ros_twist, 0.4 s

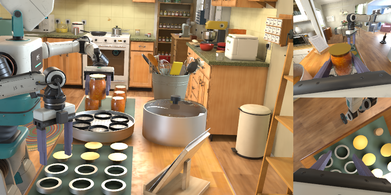R 298 -446 68, 0 0 -100, 66 75 0, 87. L 406 -105 200, 0 -94 -34, -100 -1 0, 72. Camera 496 -1515 561, 8 96 -26, 100 -7 5

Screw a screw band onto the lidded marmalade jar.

right_twist: {linear: {x: 0.002, y: 0.000, z: -0.086}, angular: {x: 0.00, y: 0.00, z: 0.00}}
right_gripper: {position: 0.087}
left_twist: {linear: {x: 0.000, y: 0.000, z: 0.000}, angular: {x: 0.00, y: 0.00, z: 0.00}}
left_gripper: {position: 0.062}
